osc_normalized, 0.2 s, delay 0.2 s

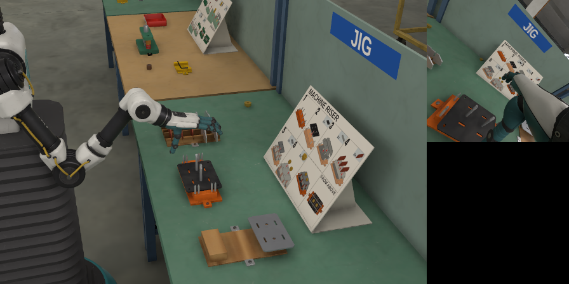R 553 -247 153, 35 -3 -94, 94 3 34, 96, tips 15 -31 112, 21 123 112, 4 124 113, -13 124 110, -29 121 88. Base. Camera 219 -1610 960, 24 83 -50, 96 -27 1

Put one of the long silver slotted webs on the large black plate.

[-0.002, 0.018, 0.005, -0.005, -0.001, 0.000, -1.00, 0.000, 0.000, 0.000, 0.000, 0.000, 0.000, 0.000, 0.000, 0.000, 0.000, 0.000, 0.000, 0.000, 0.000, 0.000, -0.037, 0.230, 0.035]
